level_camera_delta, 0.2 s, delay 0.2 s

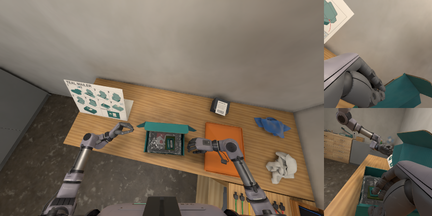R 193 748 -7, -43 86 -28, -88 -32 36, 22, tips 15 28 124, 22 65 125, 5 65 125, -12 66 122, -32 67 110. L -195 692 120, 99 2 -14, -14 9 -99, 0, tips 15 -42 124, 21 -52 126, 5 -50 125, -11 -51 122, -29 -52 110. Base. Head 0 69. Camera 1685, 0 93 36, 100 0 0

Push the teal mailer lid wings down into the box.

R526485519478521520500t500499500i500500500m500500500r500499500l500500499 L500500500500500500501t501497499i500503499m500500499r499499500l500500500 B500500500 E500500
